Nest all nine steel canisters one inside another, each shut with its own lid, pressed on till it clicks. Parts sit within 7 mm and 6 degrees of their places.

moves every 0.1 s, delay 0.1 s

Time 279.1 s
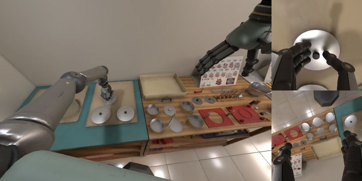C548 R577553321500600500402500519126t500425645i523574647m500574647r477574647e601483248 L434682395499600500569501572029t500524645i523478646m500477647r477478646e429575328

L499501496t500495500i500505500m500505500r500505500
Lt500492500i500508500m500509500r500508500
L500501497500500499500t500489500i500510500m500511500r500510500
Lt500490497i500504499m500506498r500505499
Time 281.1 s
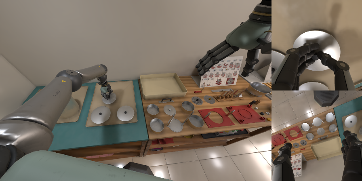C548 R577553321500600500402500519126t500425645i523574647m500574647r477574647e601483248 L433677395500600500569500572006t500509642i523497643m500486646r477490646e424571328

L470461486500499500500t500493497r500506497
L466459485t500491496i500501500m500510496r500507497
L466459485499499500500
L466459485499499500500i500501499
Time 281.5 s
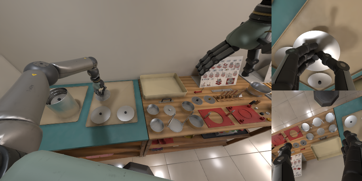C548 R577553321500600500402500519126t500425645i523574647m500574647r477574647e601483249 L421661391500600501569500573006t500511643i523494644m500487646r477490645e405559324

L466459485500499500500e473476483
L465459485500499500500e475478483
L466459485e480480484
L466460485499499500500e483480484
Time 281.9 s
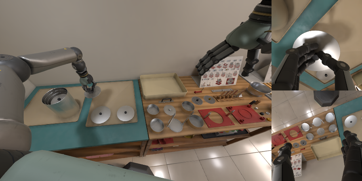C548 R577553321500600500402500519126t500425645i523574647m500574647r477574647e601483249 L406644385500600501567500574006t500511643i523495643m500487646r477490645e391549315

L465462484e485480484
L460472483500498500500e484485483
L455483481
L452492479
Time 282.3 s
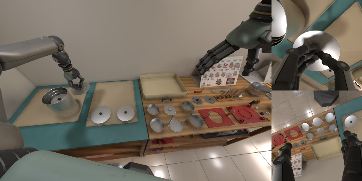C548 R577553321500600500402500519126t500425645i523574647m500574647r477574647e601483249 L389628378500600501566499575006t500511643i523495643m500487646r477490645e382540306

L451497480500498501500
L452499480
L456499481500499500500
L466499485500499500500
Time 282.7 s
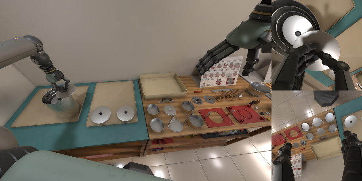C548 R577553321500600500402500519126t500425645i523574647m500574647r477574647e601483249 L368627370500600501564500577006t500511643i523495643m500487646r477490645e374541298

L478500490
L491500494t500492496
L498499497
hold
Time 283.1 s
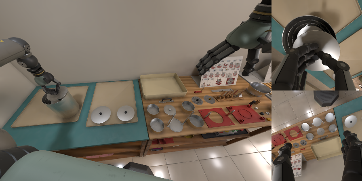C548 R578553321500600500402500519126t500425645i523574647m500574647r477574647e601483249 L357627366501600500563499577006t500511643i523495643m500487646r477490645e372542295

hold
hold
hold
L502498498
hold
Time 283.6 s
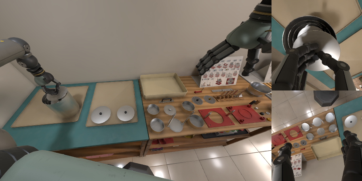C548 R578553321500600500402500519126t500425645i523574647m500574647r477574647e601483249 L357627365500600500563500577006t500511643i523495643m500487646r477490645e372542295

hold
hold
L491499496
L483501493499500501500
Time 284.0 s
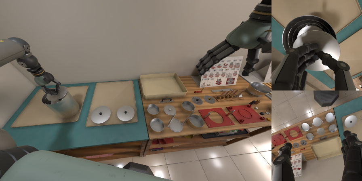C548 R578553321500600500402500519126t500425645i523574647m500574647r477574647e601483249 L356627365500600500564500577006t500511643i523495643m500487646r477490645e371542294

L486509493
L493517496499500501500
L498522498
L502522499500500501500
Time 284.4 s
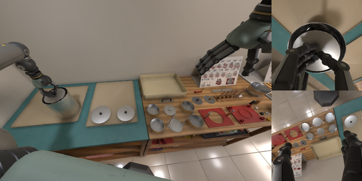C548 R578553321500600500402500519126t500425645i523574647m500574647r477574647e601483249 L351633364499600499563502577006t500511643i523495643m500487646r477490645e372544296

L502517498500499501500
L501511498499500501500
L501507498
L501506498t500492497m500511495
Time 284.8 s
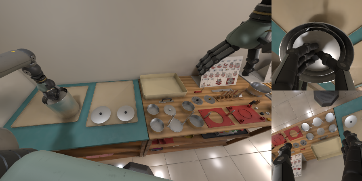C548 R578553321500600500402500519126t500425645i523574647m500574647r477574647e601483249 L351640364498600497563503577006t500511643i523495643m500487646r477490645e373547297

L501508498
L501511498t500491497r500507497
L500511498t500488494i500501500m500509498r500506498
Lt500487494
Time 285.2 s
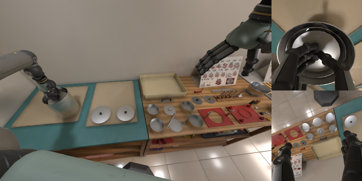C548 R577553322500600500402500519126t500425645i523574647m500574647r477574647e600483250 L350641365498600498563503577006t500510642i523495643m500487645r477490645e373548299

Lt500486494r500507498
hold
L500510497
L500506497t500487494
L500502497
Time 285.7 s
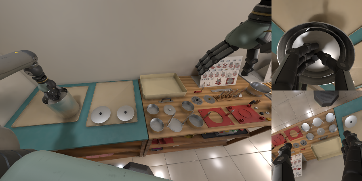C548 R577553322500600500402500519126t500425645i523574647m500574647r477574647e600483250 L350641365497600498563503577005t500509642i523496643m500486645r477490645e373548300

L500498498
L501496498t500489494
L501495498t500489495i500499500r500507497
Lt500490495
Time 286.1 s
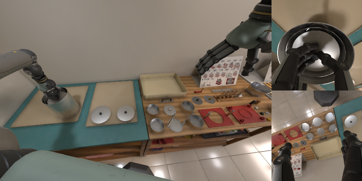C548 R577553321500600500402500519126t500425645i523574647m500574647r477574647e601483249 L351641364498600497563504577006t500509642i523496643m500486646r477489646e374548298

Lt500491496m500509497r500506498
Li500499501m500508497
Lt500493497m500506497r500504498
Lt500498499i500500499m500502499r500501499
Lt500500499i500500499m500499500r500499500
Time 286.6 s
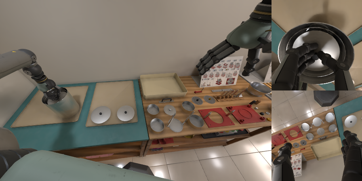C548 R578553321500600500402500519126t500425645i523574647m500574647r477574647e601483249 L351640364498600497563503577006t500510643i523494644m500486647r477489646e373547297

L501497498
Lt500501500i500499501m500499500
Lt500501500i500498501m500499500r500499500
Lt500503500i500496500m500497500r500497499
Lt500507501i500492501m500496500r500494500
